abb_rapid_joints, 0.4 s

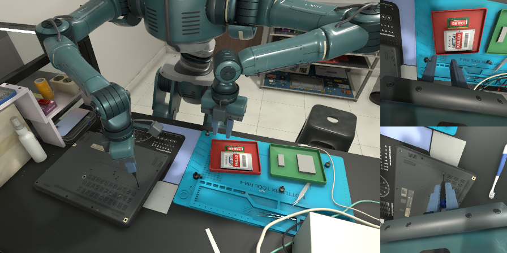R joints 86 4 -97 66 -90 82 -58, 509 29 132, -1 1 -100, 86 51 -1, 10. L joints 100 61 -112 132 -94 78 -112, 329 225 150, -2 0 -100, 4 100 0, 28. Torso joints 411. Base. Camera 824 327 625, -69 -28 -67, -35 94 -3
T_ROB_R: MoveAbsJ [86.1,3.5,-96.8,66.5,-90.0,82.0,-57.7], vmax, fine, tool0;
T_ROB_R: g_MoveTo 9.9;
T_ROB_L: MoveAbsJ [100.0,61.2,-111.8,131.8,-94.4,77.6,-112.3], vmax, fine, tool0;
T_ROB_L: g_MoveTo 28.0;
Set_torso [410.5];
Set_base [0.0,0.0,0.0];

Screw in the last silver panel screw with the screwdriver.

T_ROB_R: MoveAbsJ [86.0,3.6,-96.6,66.5,-90.1,82.1,-113.1], vmax, fine, tool0;
T_ROB_R: g_MoveTo 0.0;
Set_base [0.0,-0.1,0.0];
